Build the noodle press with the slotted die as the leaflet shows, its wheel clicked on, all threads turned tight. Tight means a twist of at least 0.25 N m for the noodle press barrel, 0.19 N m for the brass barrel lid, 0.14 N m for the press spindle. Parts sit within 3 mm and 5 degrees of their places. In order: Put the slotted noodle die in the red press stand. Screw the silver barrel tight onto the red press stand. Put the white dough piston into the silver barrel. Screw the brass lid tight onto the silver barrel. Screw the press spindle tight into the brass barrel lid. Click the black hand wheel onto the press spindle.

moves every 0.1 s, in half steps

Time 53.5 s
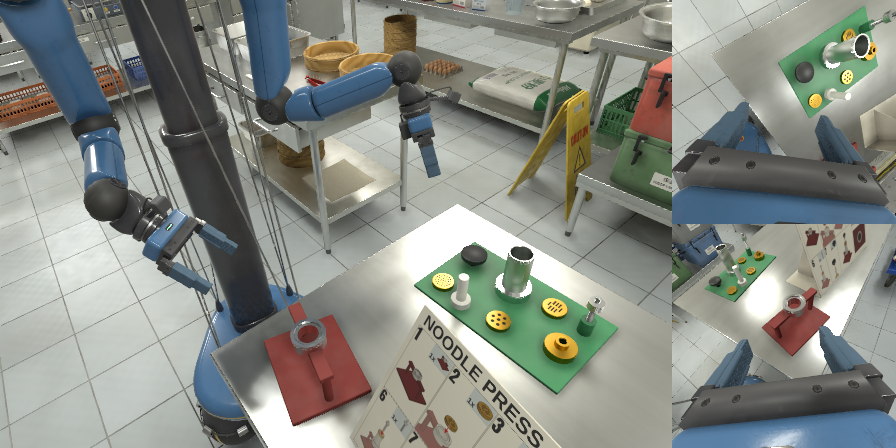C539 R433640392578559478474498403094e351603477 L542642467526593472491473404094e452608499

hold
R490488492 L500500487497492503500
R477470480500502500500 L500504468491478507500
R470452458497508501500 L502504458482460515500
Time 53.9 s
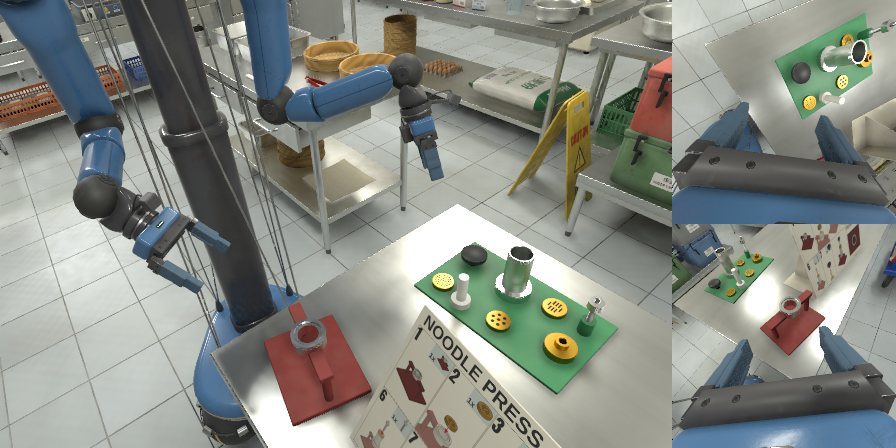C539 R429635389577559477472498404094e353603477 L542643463525592471504469405094e452608499

R470440439495514502500 L502502458474442521496
R472432427492520504500 L502502463472434526500
R471430424490526505500 L502504465471434528492
R469430426491530507500 L501502466471434530500
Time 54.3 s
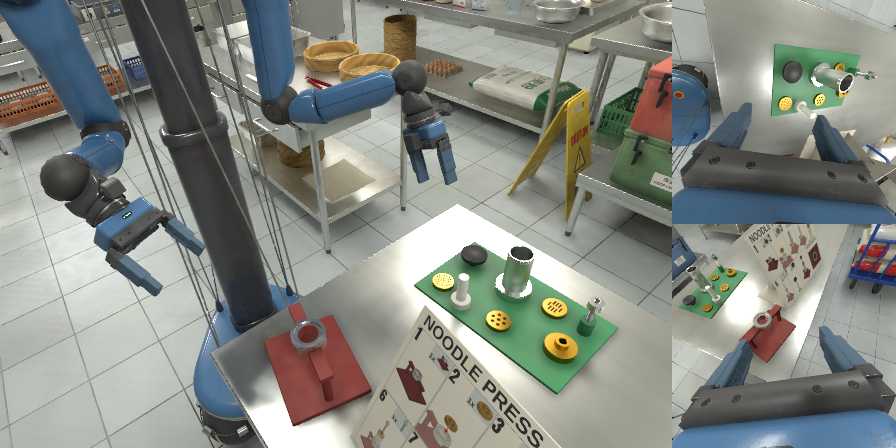C539 R423620373570559460457491410094e358605471 L543643454523590463554456428086e455608499

R466428427491532507500 L498502468472434533495
R463428428490532509500 L498502468473436535500
R460428431490530509500 L501502466474438538497
R458428432492530510500 L501502466476436538500
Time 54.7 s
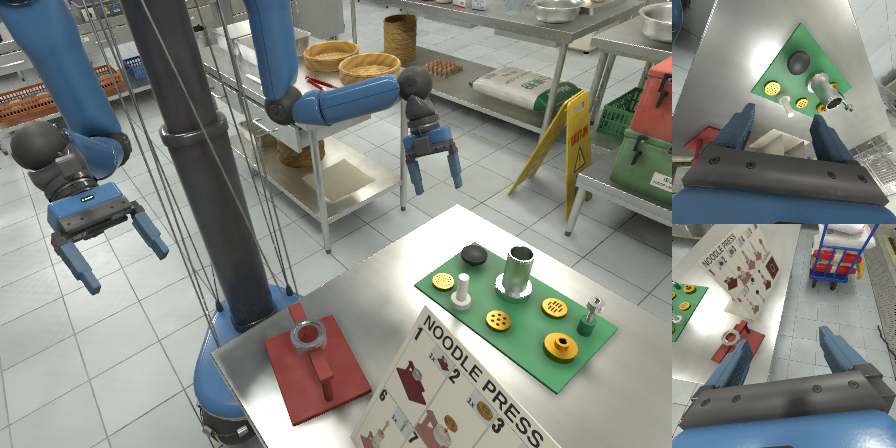C539 R414604357554560441438482424094e362608460 L543644447519587455591467474078e457609499

R455428434492532510500 L500502468476436540500
R451428439492530510500 L498502468477438543500
R446428443494530511500 L498500468479440543500
R443428444496532511500 L498502468480440546500
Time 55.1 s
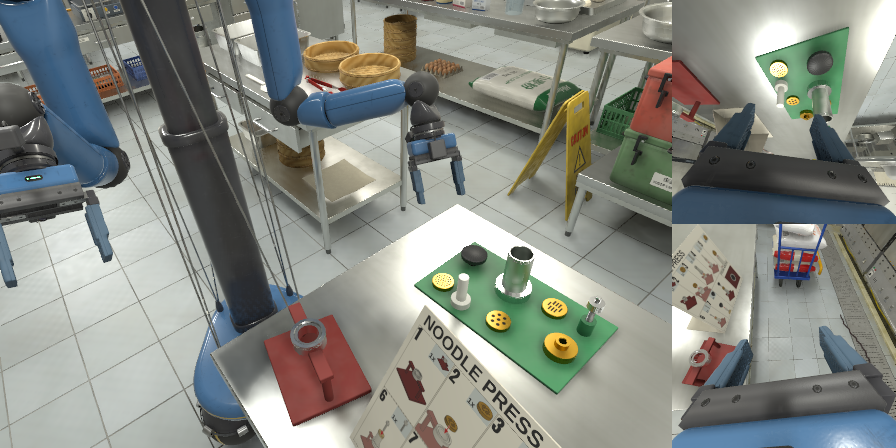C539 R403588344534561428424473441094e367609443 L543645440514585449597498523078e460609498

R440428447496532511500 L500502468482440547500
R438430453498528512500 L500502468484442547500
R437432457499524510500 L498502468484446547500
R440438465499518508500 L498502468488452542500
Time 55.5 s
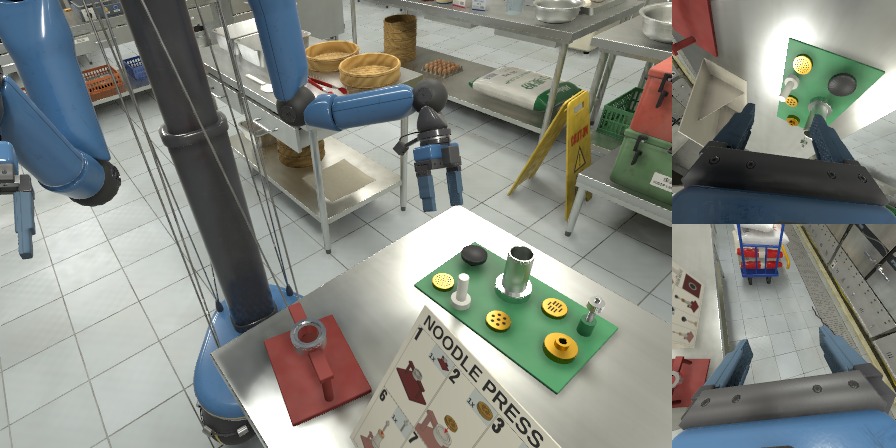C539 R389572333514561422416466458094e372605422 L543645432507582443573535559078e465609496

R447448475501510504500 L498502468491460537500
R461462484499504502500 L500502470493474525500
R475476492 L502500477496488511500
R487488495 L500500487499496504500
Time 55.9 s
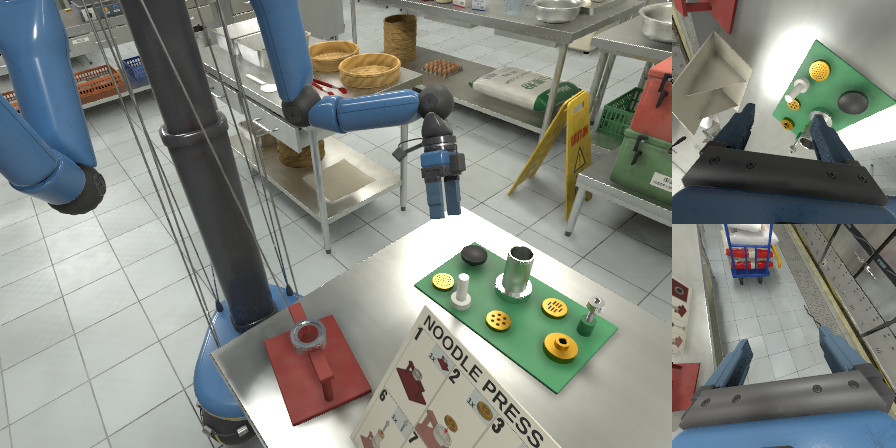C539 R381565330511561422415465461094e371601411 L543646426504580441555548568078e468608494

L499500496499498502500
hold
hold
hold
B500502499
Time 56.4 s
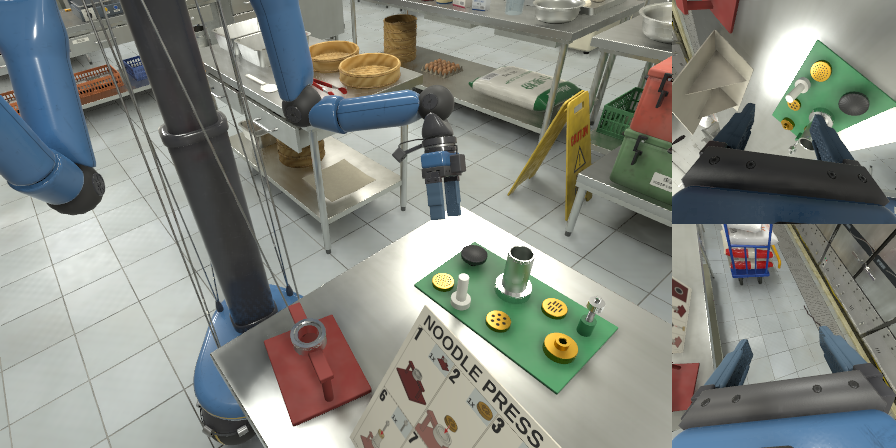C539 R381565330510561422415465461094e371601410 L543646426504580440554548569078e468608494

R499498502 B499507498
R501498503 B499515495
B498523492
B498529490
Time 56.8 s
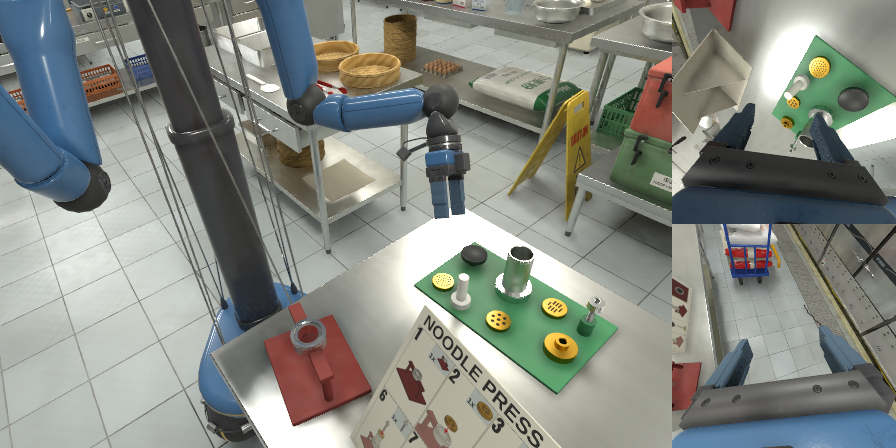C539 R383565333510562422414465462094e374601414 L546645427503580441556548568078e473608496

B497535489
B497541487
B497545485
B497548483
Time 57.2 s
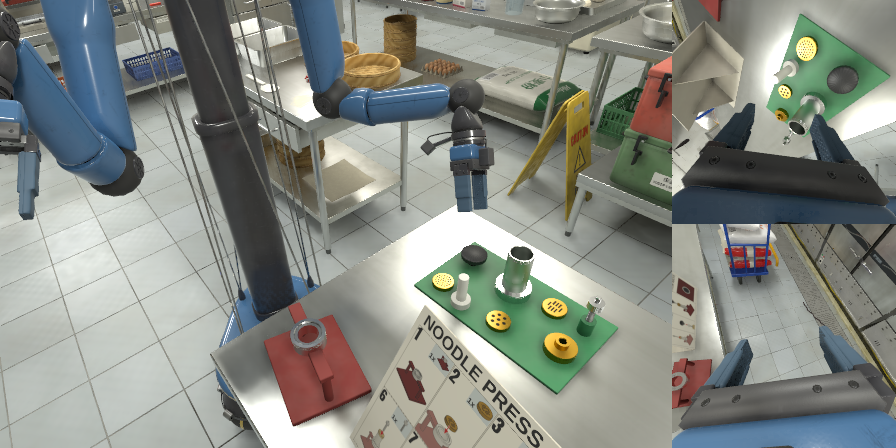C539 R393565344506561421413465466094e387601425 L559646431501580440558548565078e489608503

B497551483
B497553482
B497554482
B496554482
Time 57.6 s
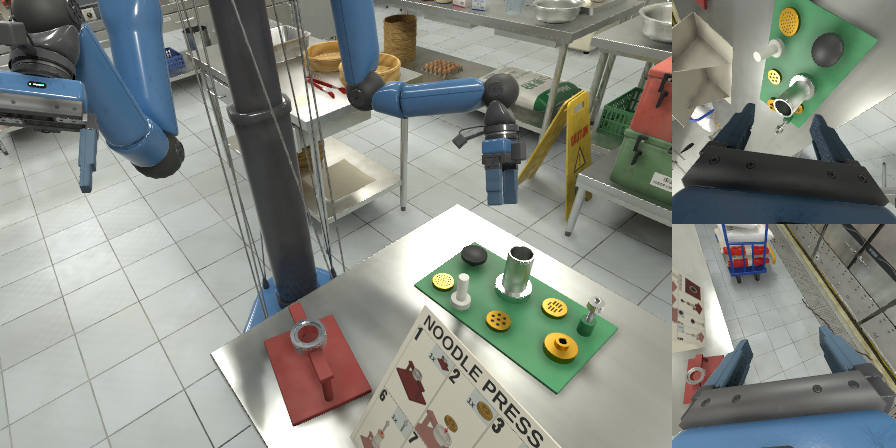C539 R405565357502561421411465470094e403601438 L576646434497580440562548562078e510608510

B496553482
B497551482
B497548484
B497544486
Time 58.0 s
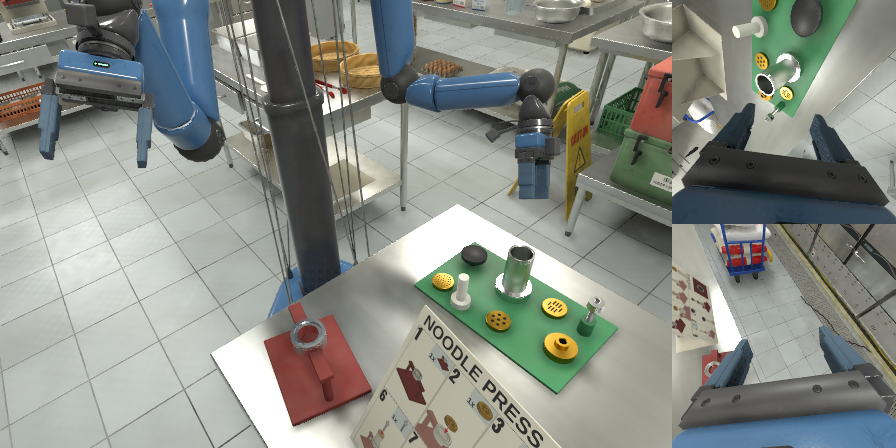C539 R418565369497561421410465475094e420601449 L593646437494580441565548559078e530608516

B497539487
B498533488
B498527491
B498521493
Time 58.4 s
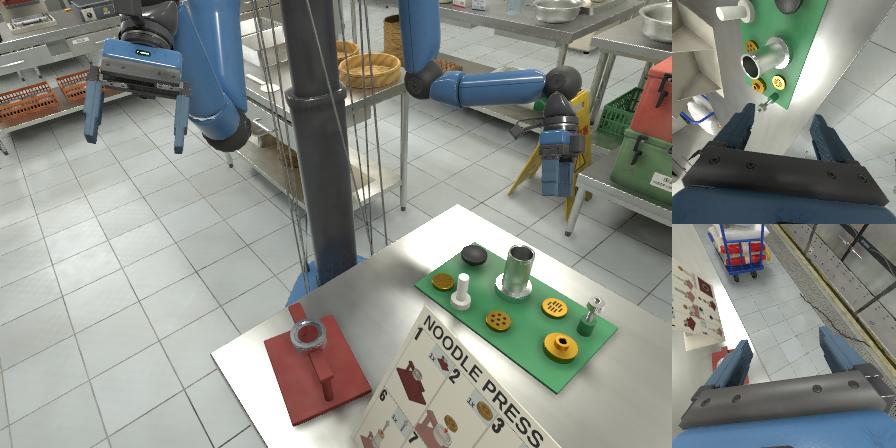C539 R427565376495561421409464479094e432601457 L604646438492580441567549556078e545608519

B499514495
B499506498
hold
hold
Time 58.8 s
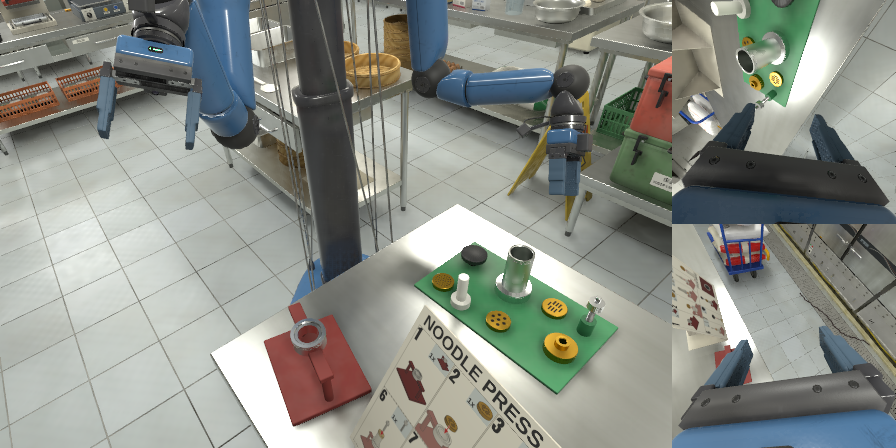C539 R429565378494561421409464479094e435601459 L607646439491580441567548556078e548608520

hold
hold
hold
hold
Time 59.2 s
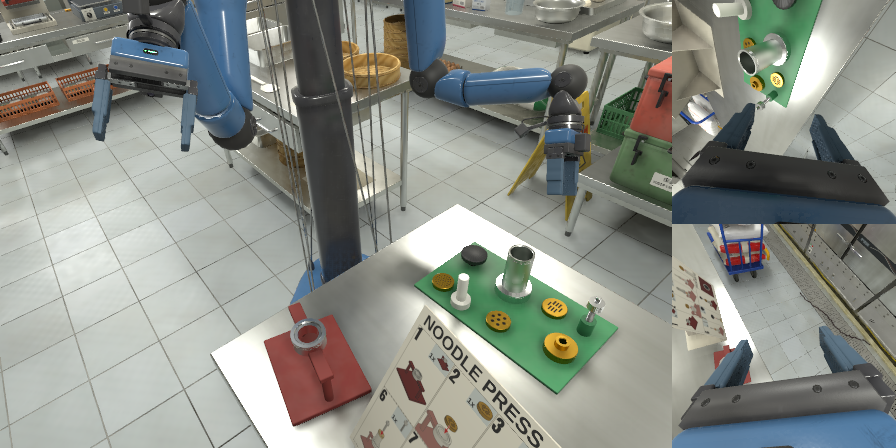C539 R428565378494561421409465479094e435601459 L606646438491580441568548556078e548608520

R502504501e500506500 L502506501e500506500
R498520499e500520500 L498520499e500520500
R496538499e499536502 L498534499e500534500
R498548499e500544506 L498546499e500542500
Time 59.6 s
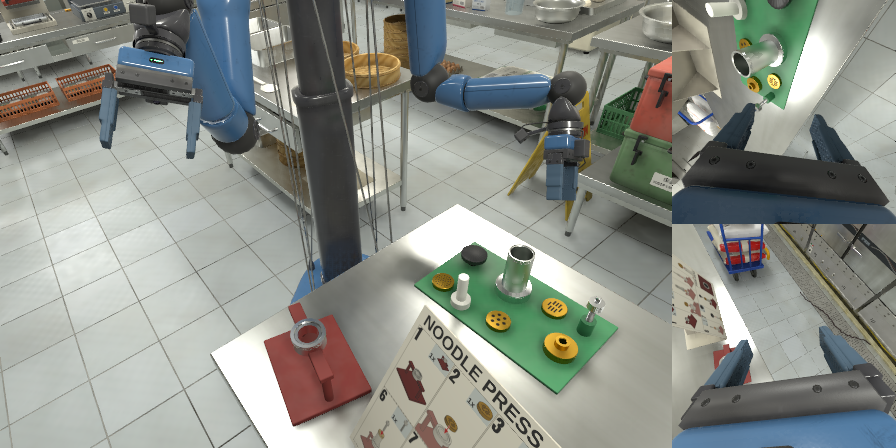C539 R429570378494561421409465479094e435605459 L606650438491580441568548556078e548613520

R500550500e501546509 L500550500e500542500
R502544501e501542504 L502546501e500540500
R501538503e500540500 L501540503e500540500
R501532503e500538494 L499532502e500540500
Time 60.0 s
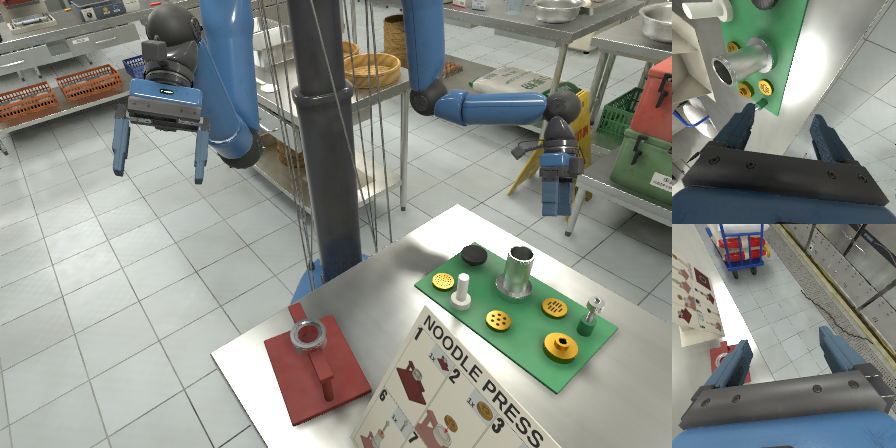C539 R429580378494561421409465479094e435615461 L607661438491580441568548556078e548622520

R500520500e499528485 L498520499e501534498
hold
hold
hold
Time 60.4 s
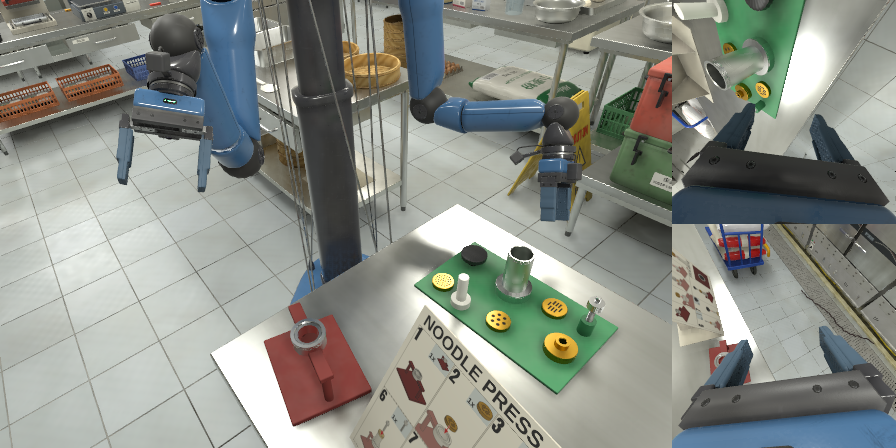C539 R429582378494561421409465479094e435618458 L606663438491580441568548556078e548626520

hold
R499500502
L499502489501496504500
L500504462500486513500
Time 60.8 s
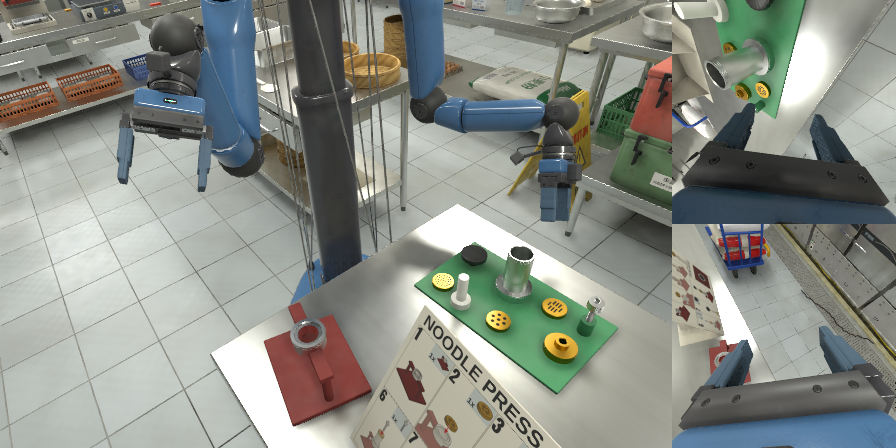C539 R429582378494561421409465479094e435618459 L606664437491580441566549557078e548626520

L501508443501474528500
L496512437503458546500
L494514439506446557494
L492516442509444560500
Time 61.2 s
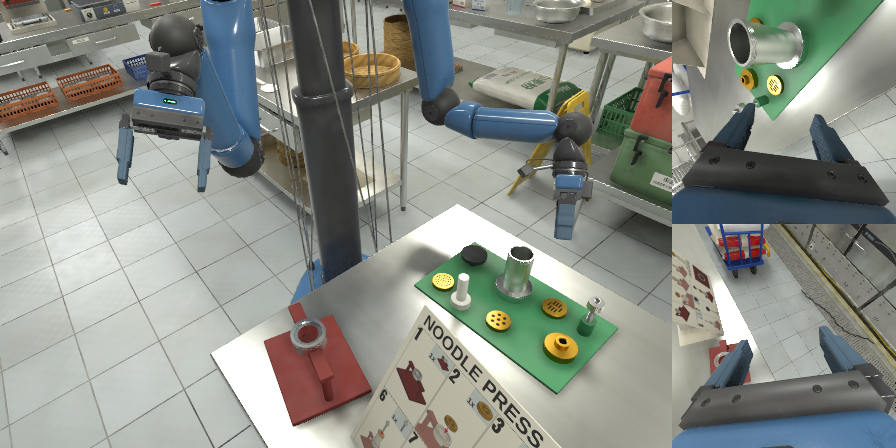C539 R429583378494561421409465479094e435618459 L606666424484578439528562573078e555625513

L491518446511444561490
L489520447515446562500
L486524449516446563500
L485528451519446562500
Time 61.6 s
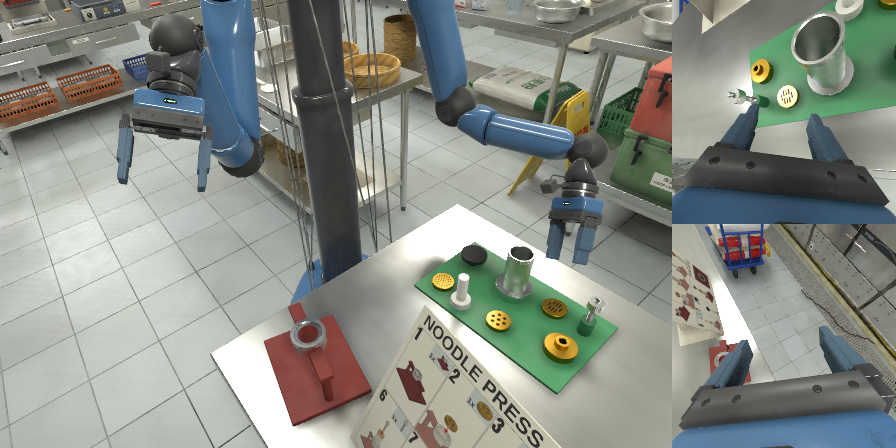C539 R429583378494561421409465479094e435618459 L603671412473574439466552578068e562622504

L483532456521450560500
L481534457523452561500
L481536462523456555500
L479538463520466541500
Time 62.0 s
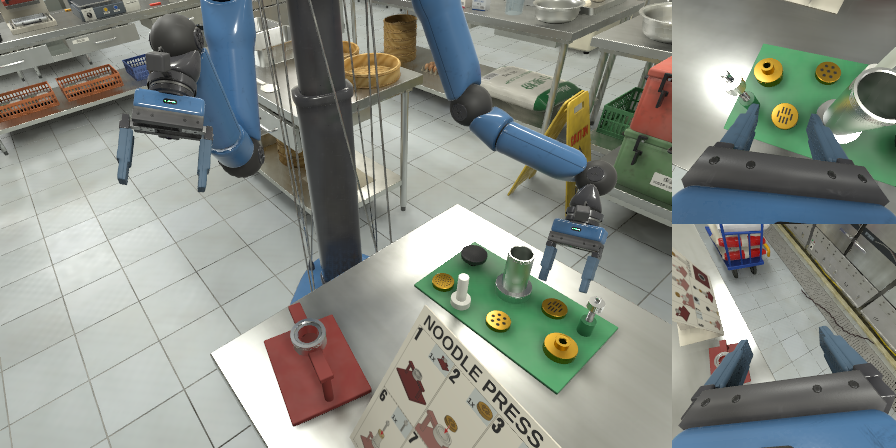C539 R429583378494561421409465479094e435618459 L599679402462570440424514563068e569617495

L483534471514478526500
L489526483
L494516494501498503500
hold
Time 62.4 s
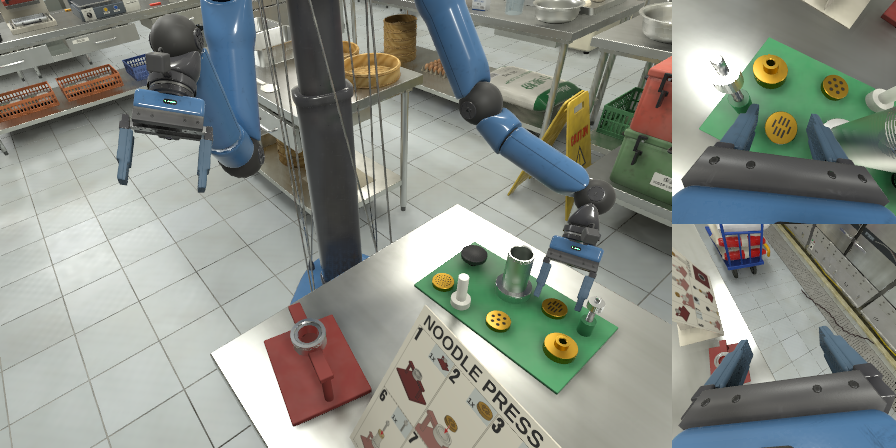C539 R429583378494561421409465479094e435618459 L596685398460569440417500556068e572613489

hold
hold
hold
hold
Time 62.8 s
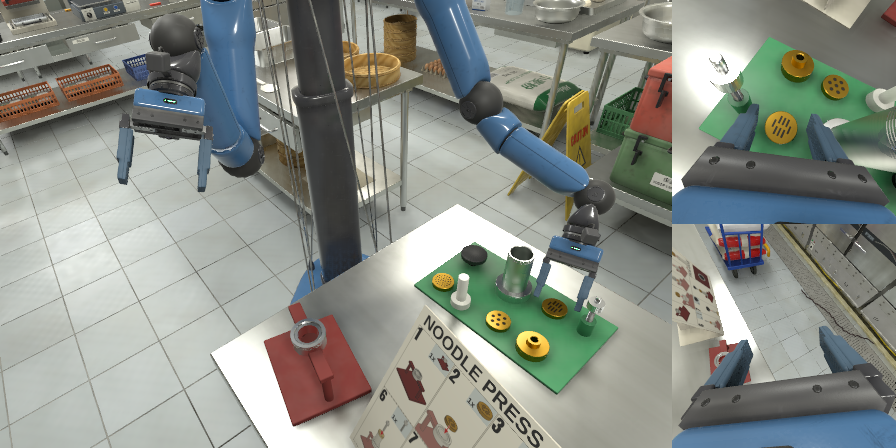C539 R429583378494561421409465479094e435618459 L596685398460569440417500556068e572613489

L500512500
L500522500
L502518501
L502510501
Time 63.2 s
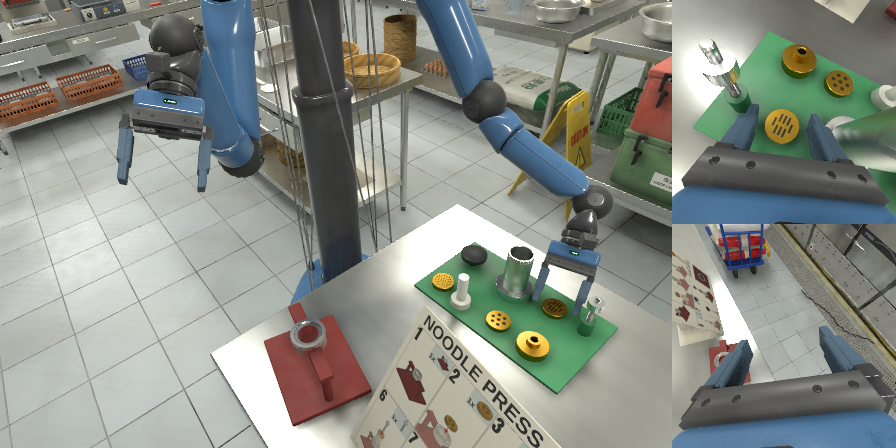C539 R429583378494561421409465479094e435618459 L596689398460569440417500556068e574612487

hold
L499502502
L499500502500500500471
hold
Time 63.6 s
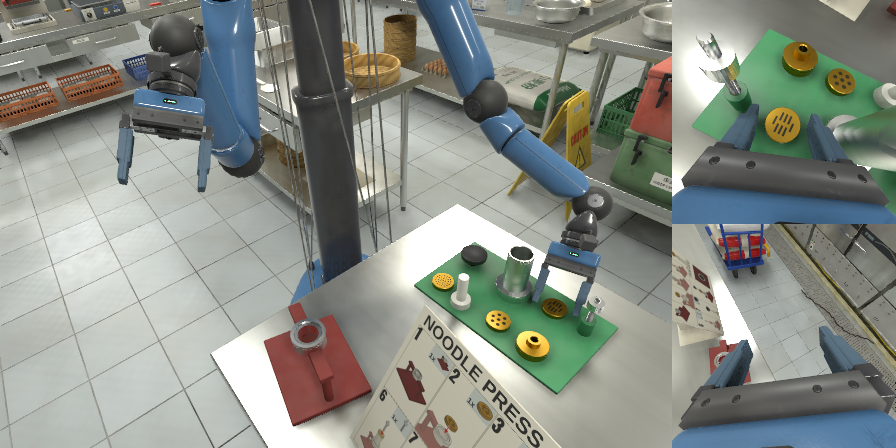C539 R429583378494561421409465479094e435618459 L596689398460569440417500556068e574612487

hold
hold
hold
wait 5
L498498499
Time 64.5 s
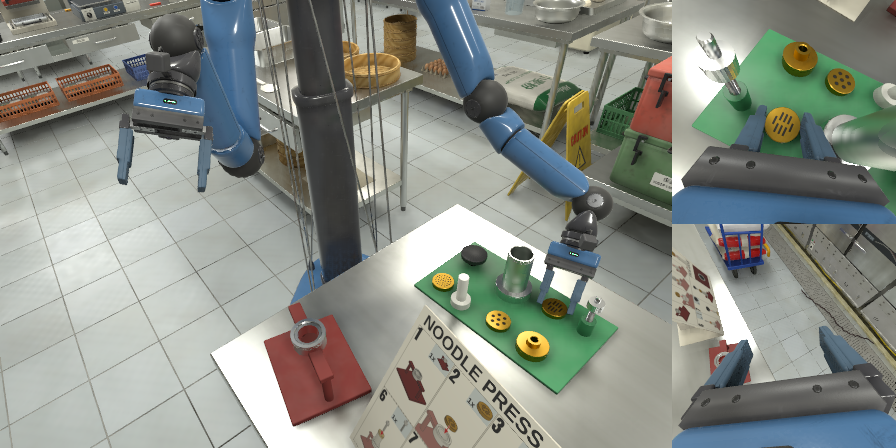C539 R429583378494561421409465479094e435618459 L596689398460569440417500556048e574612487

hold
hold
hold
R496500501 L500470500
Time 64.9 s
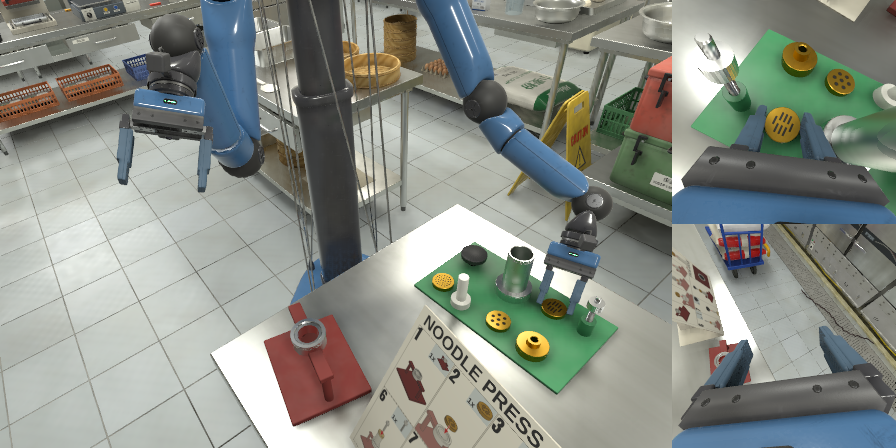C539 R429583378494561421409465479094e435618459 L596689398460570440417500556048e574612487

R493500502 L497438497
R490500505 L486416491
R486498504500502500500 L474404485500502500500
R484498503500504500500 L459406477
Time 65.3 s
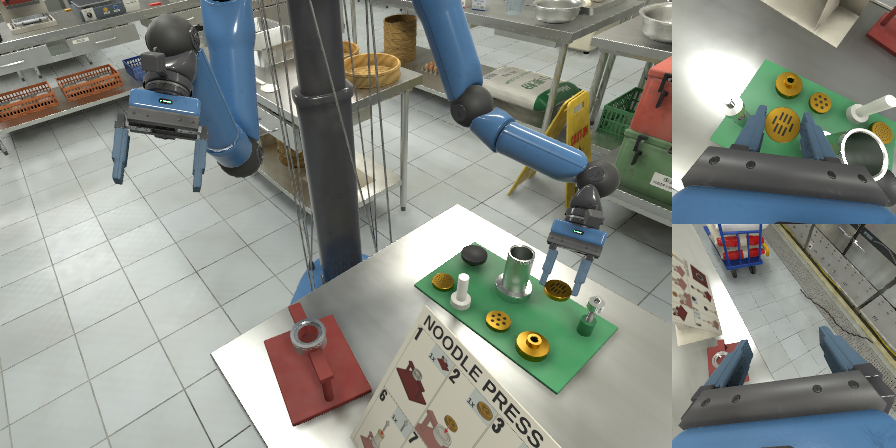C539 R426582378493561421409465480094e434618459 L592670395460570441417500556048e568616492

R484500503500504500500 L447416471499504502500
R484500503500504500500 L434426464
R482500502500506500500 L425436461
R479500505500506500500 L418448463498504499500
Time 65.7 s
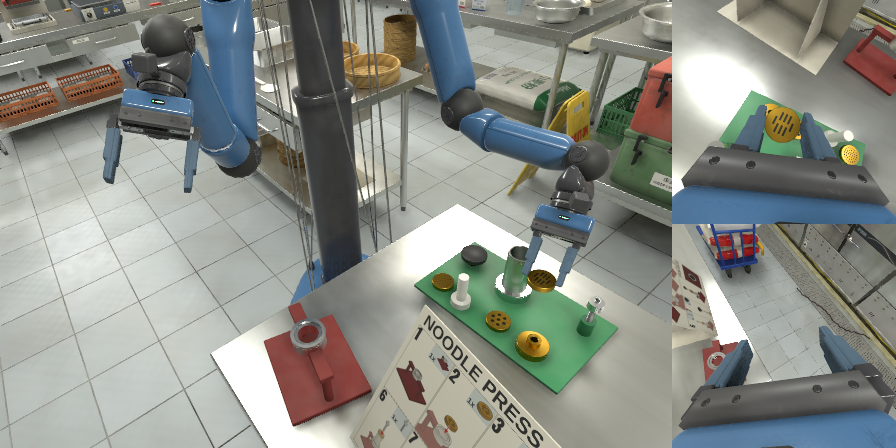C539 R423583379490561422408465484094e433618459 L577654387459570442418500558048e562618491

R477500505500506500500 L411456465
R477500505500506500500 L405466467500504500500
R477500505500506500500 L403472469499504502500
R480498504500506500500 L402478470
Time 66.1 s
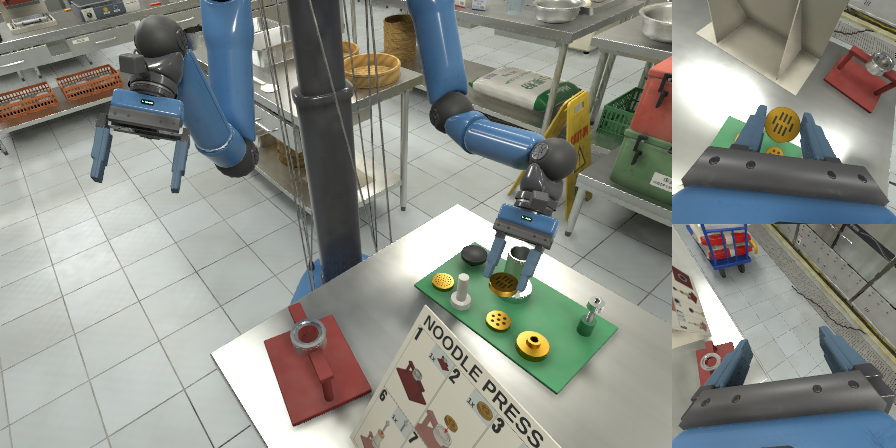C539 R417583380487561422407465488094e432619460 L556648380457570443420500560048e556618488

R484498503500506500500 L401484474500504500500
R484500503500506500500 L400490478500504500500
R484500505500506500500 L399492480
R484500505 L398496484499504502500
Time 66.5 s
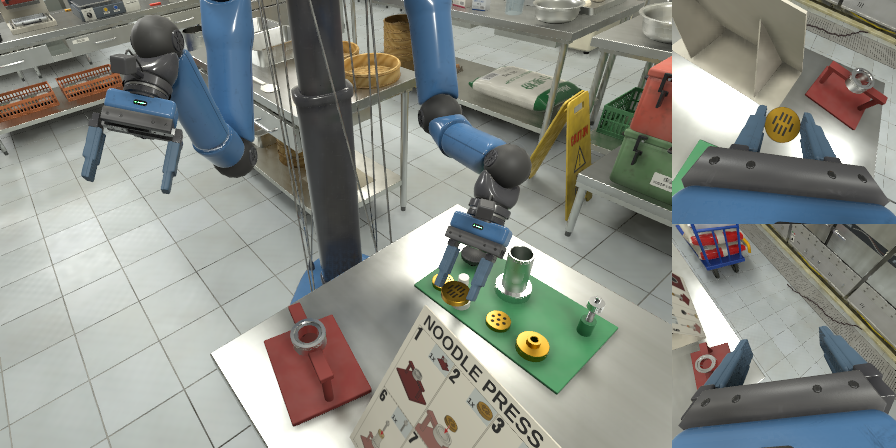C539 R414583380483561423407465492094e431619460 L533646375456570444421500562048e548618486

R486498504500504500500 L397500486
R487498502500504500500 L396504489500504500500
R489500502500504500500 L397506492
R490500503 L398508494498502499500
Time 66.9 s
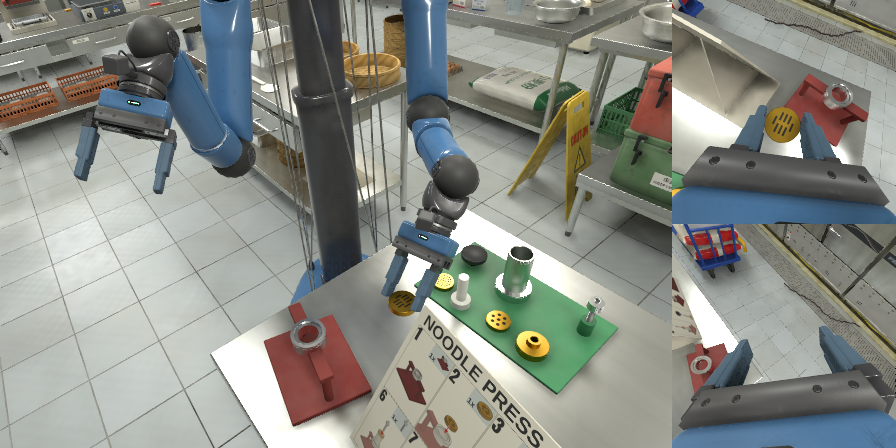C539 R411583381481562423407465494094e430618460 L510647372454570445423500564048e541617484

R490498503500502500500 L397512498498504499500
R490498503 L396514500499504502500
R492500504 L398518501
R495500502 L401522504500502500500
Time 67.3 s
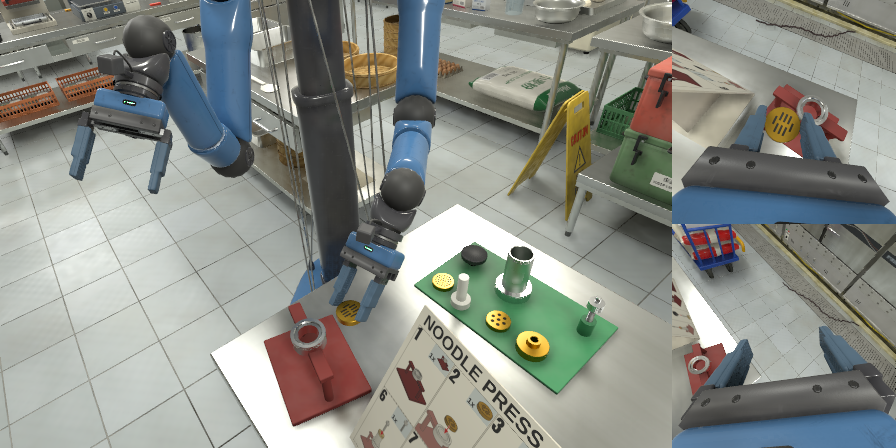C539 R409583381481562424407465495094e429618460 L486652372453570446424500565048e533615482

R496498501 L405524505
R496498501 L418526504
L436524501
R497500501 L462520500
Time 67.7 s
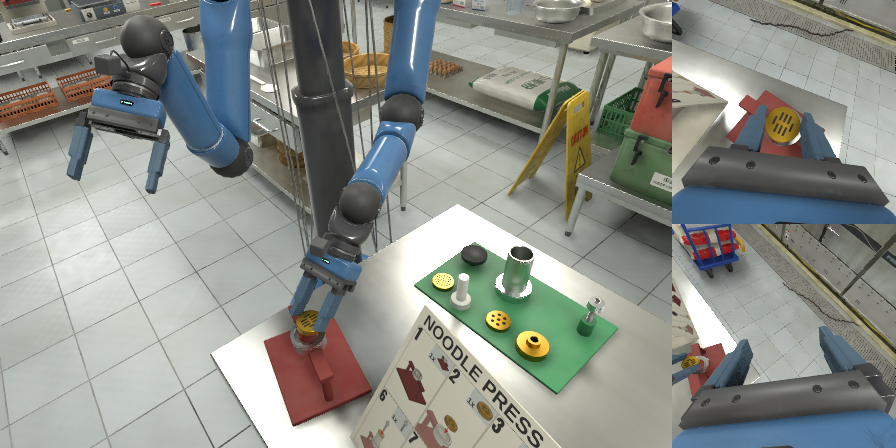C539 R408583381481562424407465495094e428618460 L470657372453570446425500566048e526613479

L485516499
L496508499
hold
hold
hold
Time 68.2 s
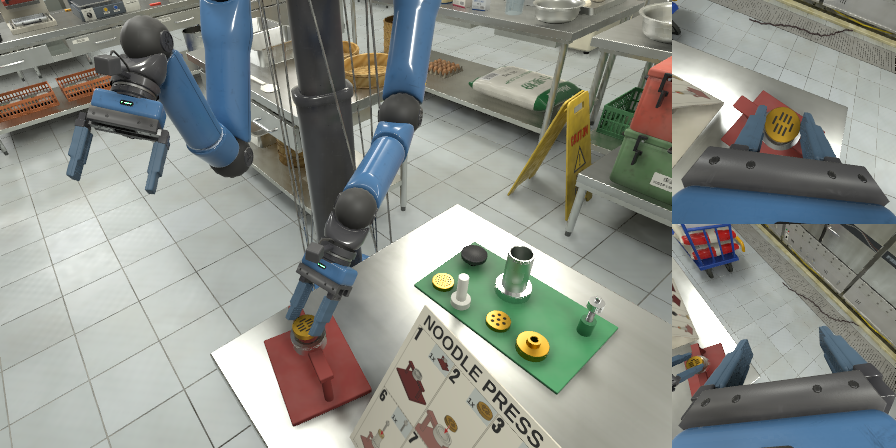C539 R408583381481562424407465495094e428618460 L469659372453570446425500566048e524612478

hold
hold
L501508503500502500500
L501516503
L501516503
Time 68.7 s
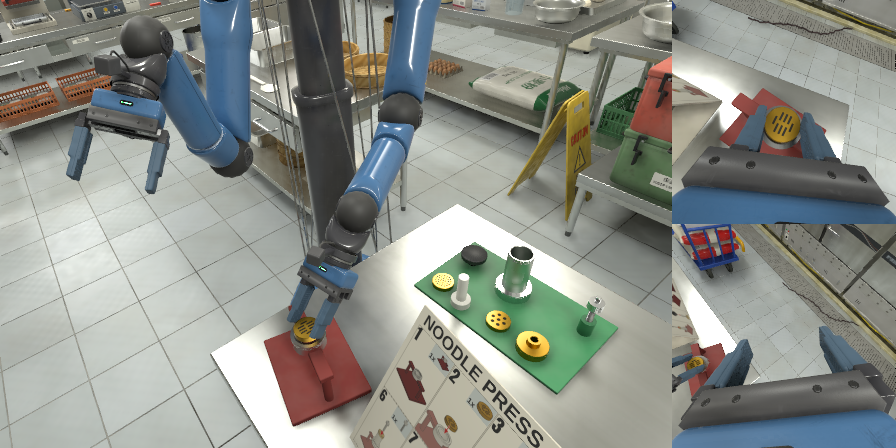C539 R408583381481562424407465495094e428618460 L469662372452570446425500566048e524612478

L500510500
L499506502
L499502502
hold
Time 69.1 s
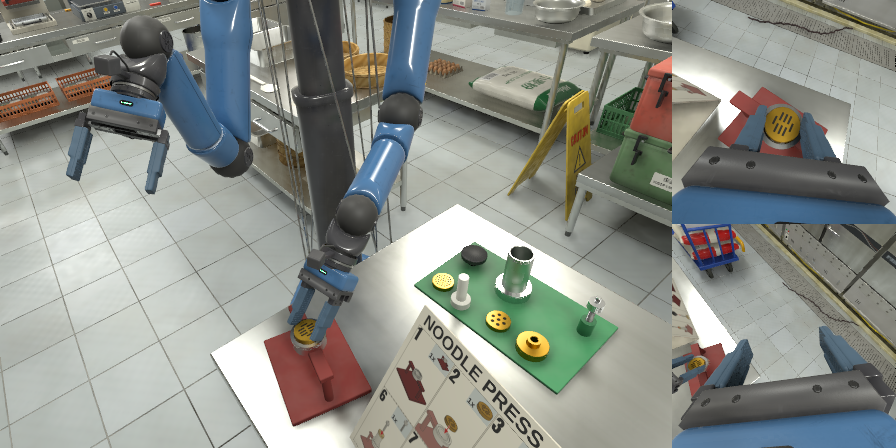C539 R408583381481562424407465495094e428618460 L469663372452570446425500566048e524612478

L502500501
hold
hold
L500500500499500502516
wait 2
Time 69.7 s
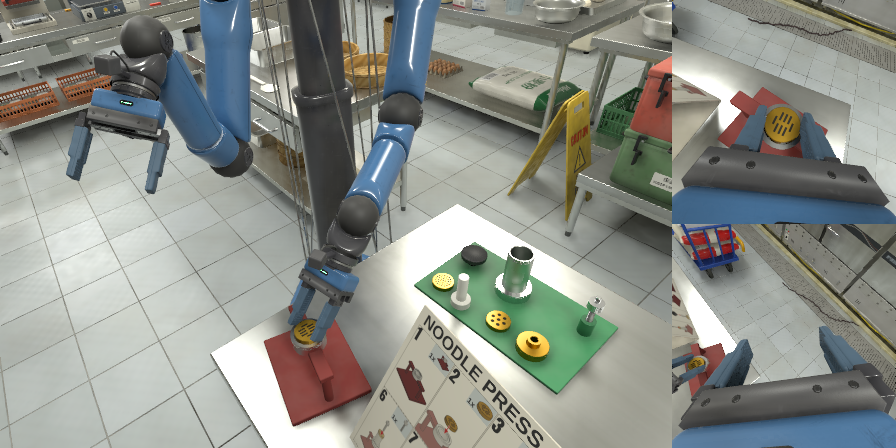C539 R408583381481562424407465495094e428618460 L469663372452569446425500566048e525612478

hold
hold
hold
hold
hold
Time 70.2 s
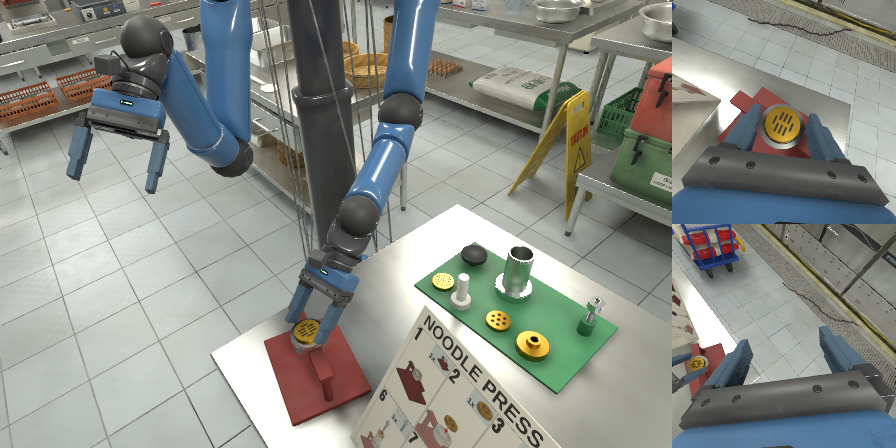C539 R408583381481562424407465495094e428618460 L469663372452569446425500566064e525612478

L517486512501500498500
L538476524501498498500
L565476533502494494500
L586482538506490489500
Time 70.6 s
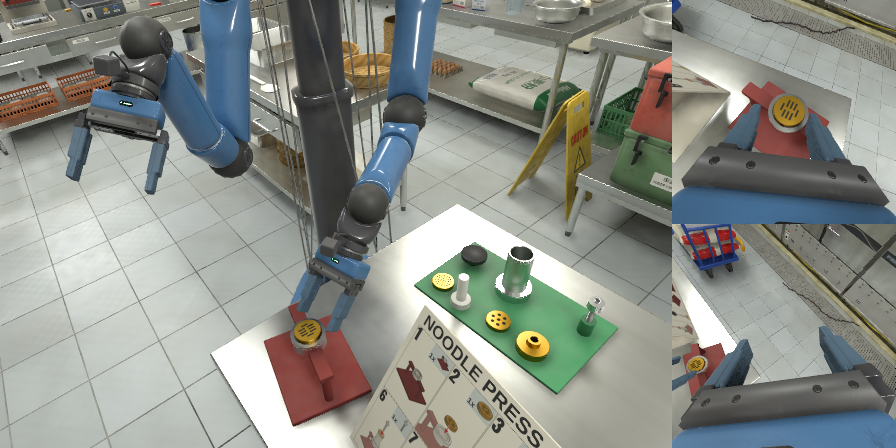C539 R408583381481562424407465495094e428618460 L477660377455571446424501565064e529616485

R501498503 L598488540511484487500
L601490539514478484503
L601492537517476481500
L602494535519476481506
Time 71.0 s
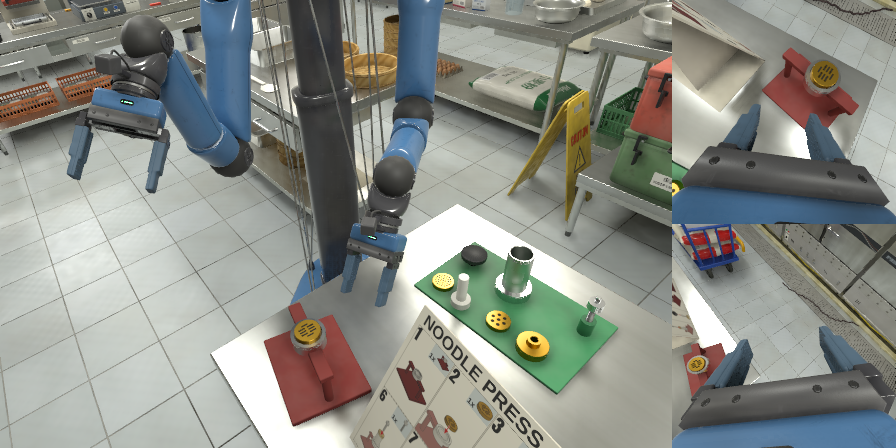C539 R408583382481562424407465495094e428618460 L499657386472580448415505553064e534620493

L605492534521476482500
L604494536524476485504
L603494538524476487500
L603494538525476488500
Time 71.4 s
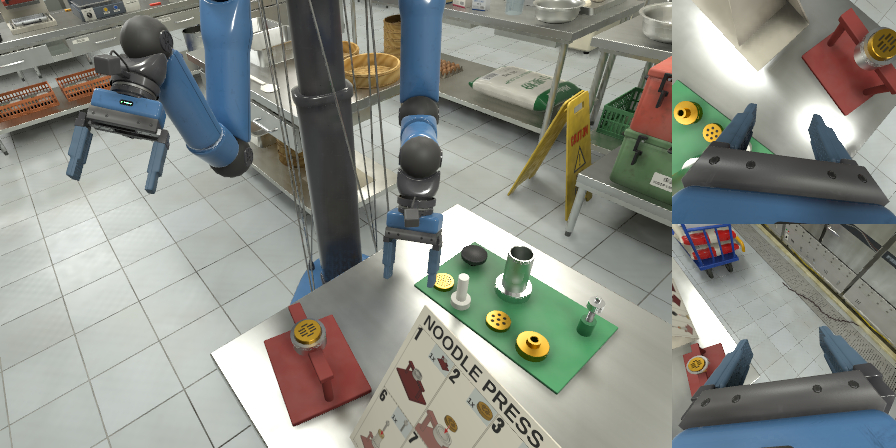C539 R408583381481562424407465495094e428618460 L522656394490590459408507538074e538621495

L603496538527476490500
L602496535525476494500
L602496535527478495500
L601498537527478496500
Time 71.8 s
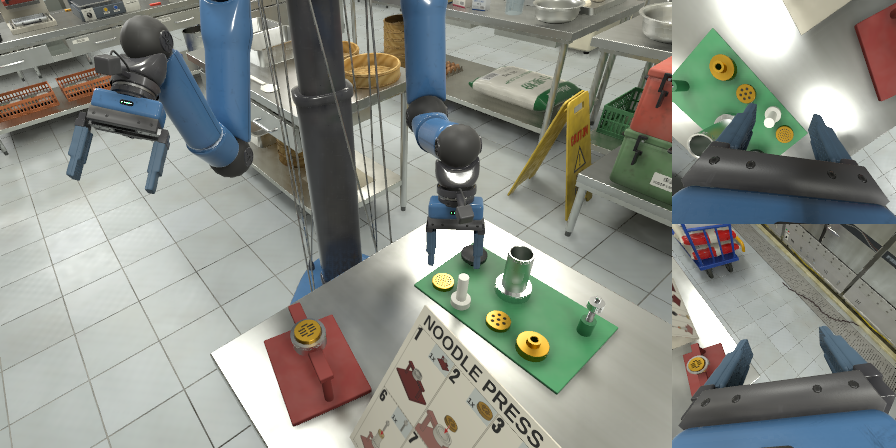C539 R408583382481562424407465495094e428618460 L545655402500597476403506523074e543621493

L601500537525478500500
L600500537525478502500
L598504536523482502500
L593510532518486502500
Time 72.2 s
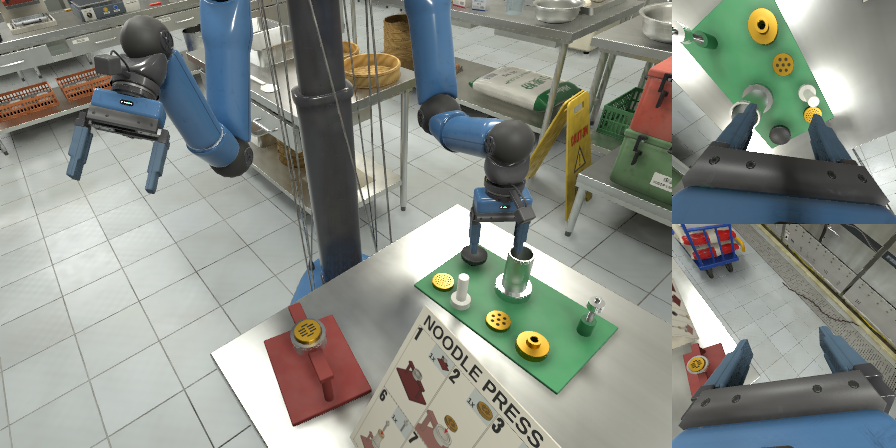C539 R408583381481562424407465495094e428618460 L567655410501600495400502508074e550619489

L578516527510490501500
L560522521504496501500
L534522512502498501500
L511520504
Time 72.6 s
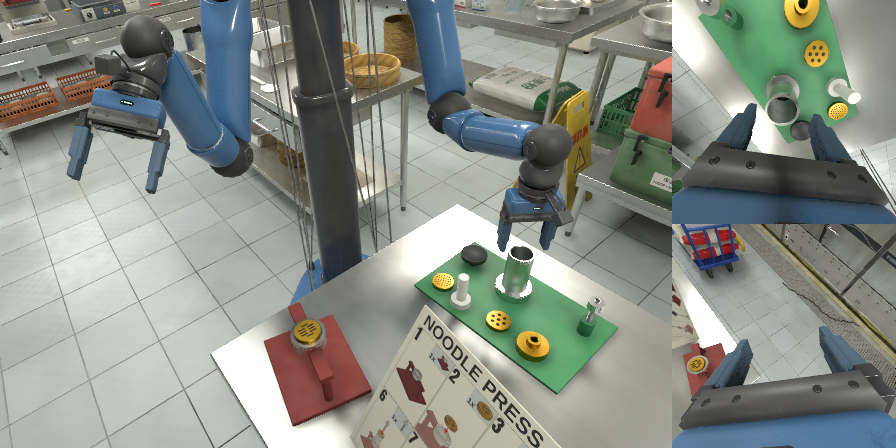C539 R408583382481562424407465495094e428618460 L580660415500600500400500503074e555618489

L502510501
L500504500
hold
hold
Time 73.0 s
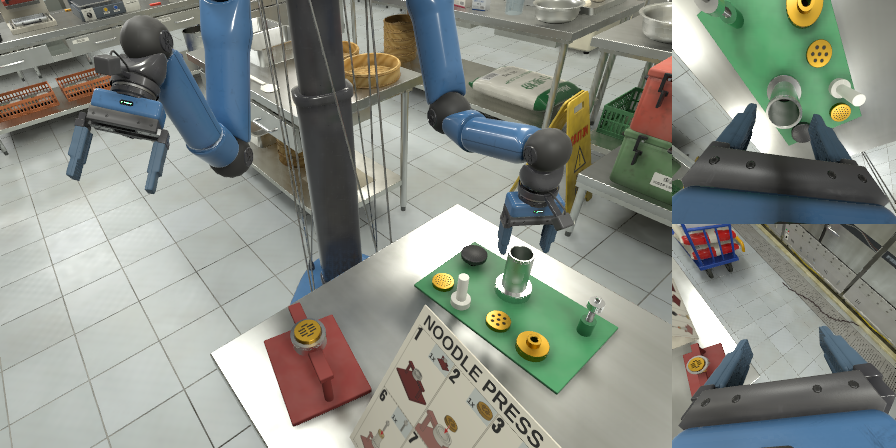C539 R408583381481562424407465495094e428618460 L581661415500600500400500503074e554618489

L500516500
L501532498
L500540500
L500540500
